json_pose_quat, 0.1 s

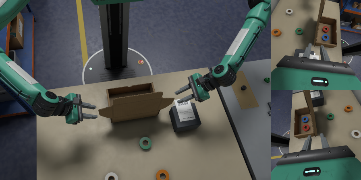R 574 -186 970, 0 71 -70, 100 0 -1, 32. L 568 189 973, 0 -70 -71, -100 0 0, 32. Base. Camera 933 -131 1860, -43 14 -89, 19 98 6
{"right": {"position": [0.574, -0.186, 0.970], "rotation": [0.276, -0.654, -0.650, -0.272], "gripper": 0.032}, "left": {"position": [0.568, 0.189, 0.973], "rotation": [0.270, 0.653, -0.655, 0.269], "gripper": 0.032}, "base": [0.000, 0.000, 0.000]}

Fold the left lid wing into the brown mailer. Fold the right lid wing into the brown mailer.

{"right": {"position": [0.571, -0.169, 0.953], "rotation": [0.276, -0.654, -0.650, -0.271]}, "left": {"position": [0.569, 0.172, 0.956], "rotation": [0.270, 0.653, -0.655, 0.268]}}
